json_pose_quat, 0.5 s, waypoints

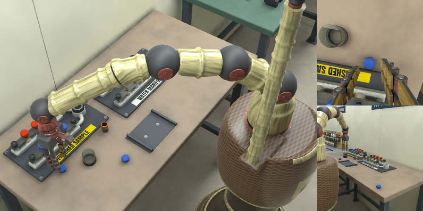R 520 632 964, -1 0 -100, -34 94 0, 45. Base. Camera -358 1042 2297, 44 -48 -76, -74 -67 0
{"arm": {"position": [0.520, 0.632, 0.964], "rotation": [0.003, 0.171, -0.985, 0.001], "gripper": 0.045}, "base": [0.000, 0.000, 0.000]}

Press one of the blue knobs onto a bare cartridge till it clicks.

{"arm": {"position": [0.523, 0.632, 0.941]}}
